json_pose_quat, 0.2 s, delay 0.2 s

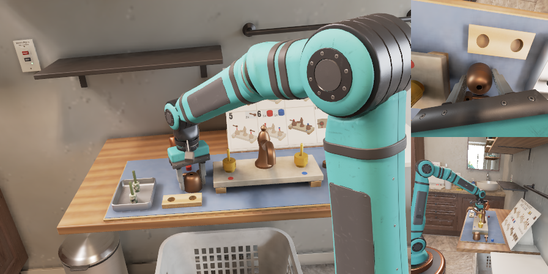R 598 260 789, 0 -1 -100, -21 98 -1, 55. Camera -289 292 1364, 90 -8 -44, -14 -99 -9
{"arm": {"position": [0.598, 0.260, 0.789], "rotation": [0.001, 0.104, -0.995, 0.003], "gripper": 0.055}}

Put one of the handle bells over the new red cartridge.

{"arm": {"position": [0.598, 0.253, 0.838], "rotation": [0.002, 0.184, -0.983, 0.003], "gripper": 0.045}}
